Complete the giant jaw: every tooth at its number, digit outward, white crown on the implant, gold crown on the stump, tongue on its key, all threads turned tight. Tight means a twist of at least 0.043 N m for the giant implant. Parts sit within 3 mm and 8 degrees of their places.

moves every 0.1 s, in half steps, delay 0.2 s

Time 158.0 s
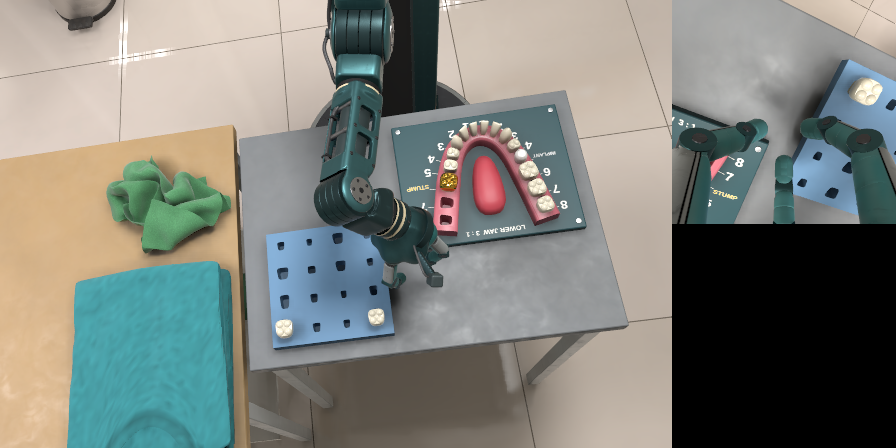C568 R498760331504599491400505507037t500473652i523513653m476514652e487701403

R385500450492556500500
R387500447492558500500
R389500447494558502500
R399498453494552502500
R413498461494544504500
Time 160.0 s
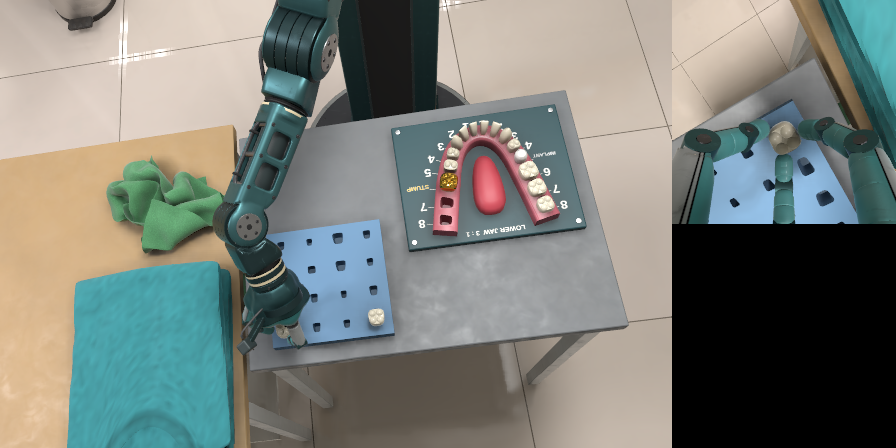C568 R448766308492598481440510580031t500476653i520512653m479512653e467687389

Rt500502499i497498499m503498499
R500500500t500505497i492496496m507496496
R500488500t500509496i488493494m510494494
R500470498t500507497i492495496m508496496
R504452502500498500500
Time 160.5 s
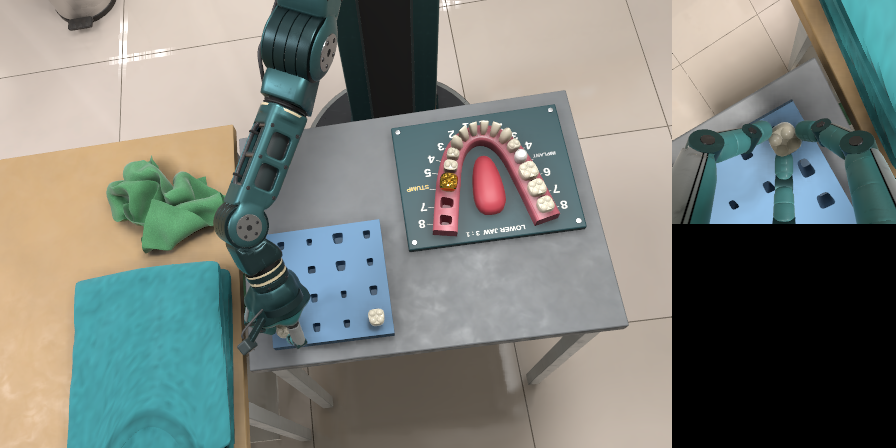C568 R448766308492598481441510580027t500478653i518511653m481511652e467686389

R512446510500494500500
R528462524500486500500i492495496
R547484537500474500500t500507497i491495495m509495496
R569498553500462500500t500508497i489494495m510494496
R585502565500452500500m511494495
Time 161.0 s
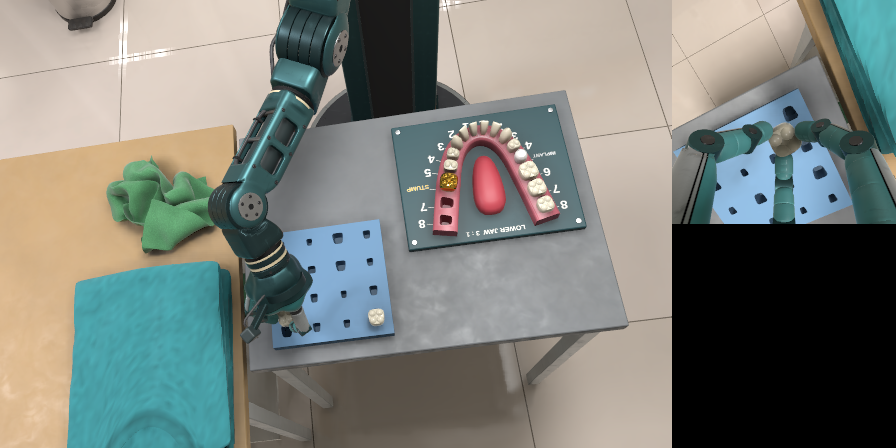C568 R453756312493598480434510575026t500479652i518510652m481511652e470693395

R595502573502448500500
R597500575502446500500
R597500575500446498500
R597502575502446498500
R597502575502446498500
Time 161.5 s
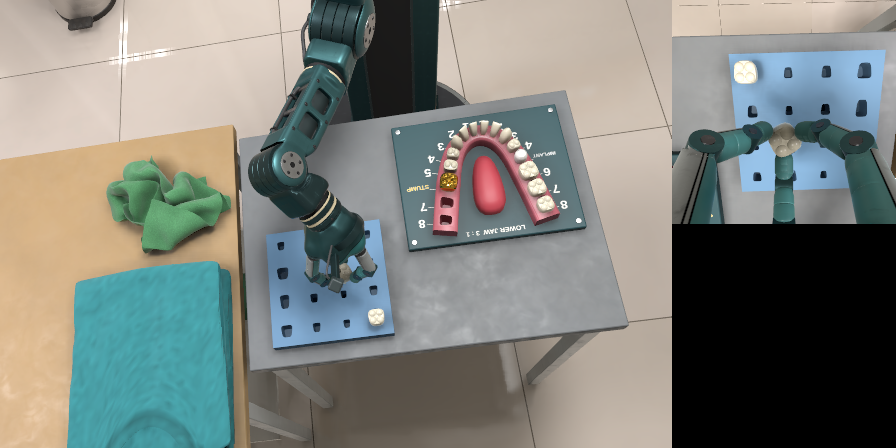C568 R477755330502598479408510537026t500479652i518510652m481511652e479704410

R597500573502446498500
R599500573502444498500
R597502573502446500500
R587502567502452498500
R573502555500460498500
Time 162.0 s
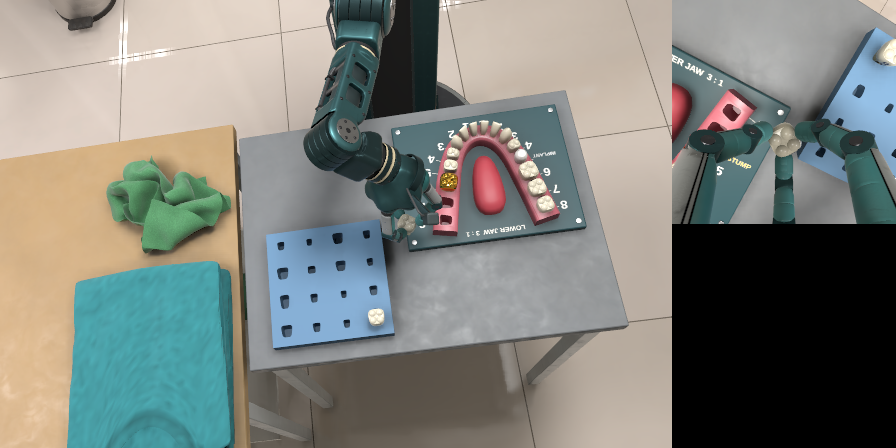C568 R503755351512598483401510487026t500479652i518510652m481511652e488710422

R553504537500470498500
R530506522502482498500
R514506510502492498500
hold
hold
